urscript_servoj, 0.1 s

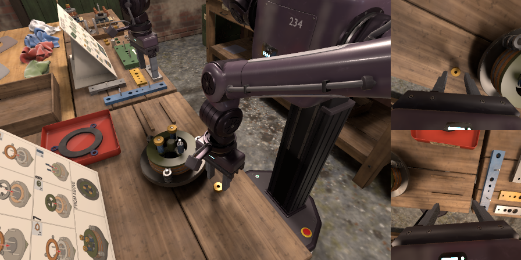R joints 147 61 -135 118 -84 25 -52, 408 -307 172, 0 1 -100, 18 -98 -1, 80. L joints 117 32 -123 123 -63 10 14, 382 118 45, 0 0 -100, 30 -95 0, 40. Torso joints 692. Base. Camera 574 424 537, -30 -68 -66, -90 44 -5
servoj([2.5593, 1.0564, -2.3631, 2.0662, -1.4648, 0.4322, -0.9012]) # right
rq_move(69) # right
servoj([2.0466, 0.5626, -2.1477, 2.1504, -1.0946, 0.1674, 0.2469]) # left
rq_move(161) # left
set_torso([0.692])
set_base([0.000, 0.000, 0.0000])

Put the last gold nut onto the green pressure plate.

servoj([2.5587, 1.0556, -2.3630, 2.0653, -1.4644, 0.4325, -0.9015]) # right
servoj([2.0277, 0.5568, -2.1560, 2.1414, -1.0855, 0.1492, 0.2420]) # left
